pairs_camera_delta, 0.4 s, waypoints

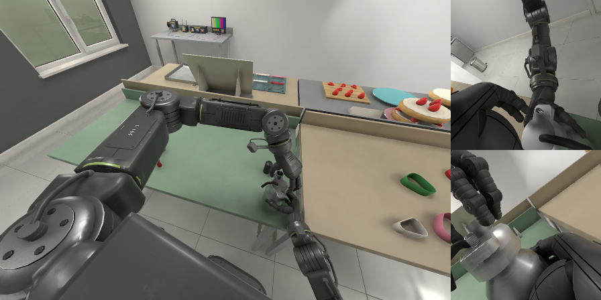R 180 161 547, -67 -40 63, 73 -51 45, 66, tips 14 0 104, 19 78 105, 4 79 105, -9 79 103, -22 76 91. L 178 102 481, 0 66 75, -62 -59 52, 55, tips 14 -5 105, 19 -75 106, 5 -72 106, -8 -34 54, -18 -33 49. Base. Head 27 48. Camera 1397, 0 -67 -75

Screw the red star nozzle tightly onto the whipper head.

R: position x=+0 y=+2 z=+3 rotation rx=-0.4 ry=+0.1 rz=-0.3 grip=-14 thumb thumb_x=-2 thumb_y=+52 thumb_z=-13 index index_x=-2 index_y=-27 index_z=-2 middle middle_x=-1 middle_y=-14 middle_z=-1 ring ring_x=+0 ring_y=-6 ring_z=+0 little little_x=+0 little_y=-1 little_z=+1 | L: position x=-76 y=-42 z=-4 rotation rx=-0.4 ry=-10.5 rz=-11.8 grip=-17 thumb thumb_x=-1 thumb_y=-9 thumb_z=+0 index index_x=+1 index_y=+8 index_z=+0 middle middle_x=+0 middle_y=+8 middle_z=+0 ring ring_x=+0 ring_y=+0 ring_z=+2 little little_x=+0 little_y=+0 little_z=+1 | base forward=+0 left=+0 turn_left=+0.0
